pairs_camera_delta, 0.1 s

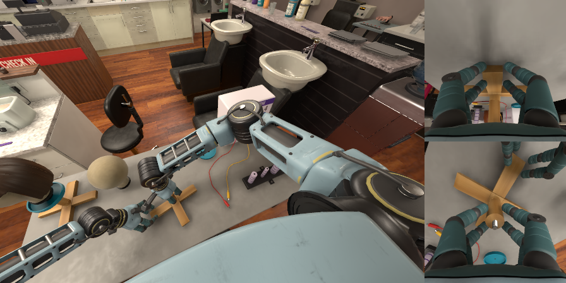R -177 220 584, -1 60 80, -90 -35 26, 21, tips 18 -19 131, 19 19 131, -19 19 131, -19 -19 131. L -270 318 616, 37 35 86, -54 -67 51, 28, tips 18 22 131, 19 -22 131, -19 -23 131, -19 23 131. Base. Camera 710, 0 -60 -80

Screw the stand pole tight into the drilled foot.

R: position x=+0 y=+0 z=+1 rotation rx=+0.5 ry=-19.1 rz=-25.7 grip=-1 index index_x=+0 index_y=+0 index_z=+0 middle middle_x=+0 middle_y=+0 middle_z=+0 ring ring_x=+0 ring_y=+0 ring_z=+0 | L: position x=-1 y=+5 z=+5 rotation rx=-0.1 ry=-0.8 rz=+0.7 grip=+1 thumb thumb_x=+0 thumb_y=+0 thumb_z=+0 index index_x=+0 index_y=+0 index_z=+0 middle middle_x=+0 middle_y=-11 middle_z=+3 ring ring_x=+0 ring_y=+0 ring_z=+0 | base forward=+0 left=+0 turn_left=+0.0
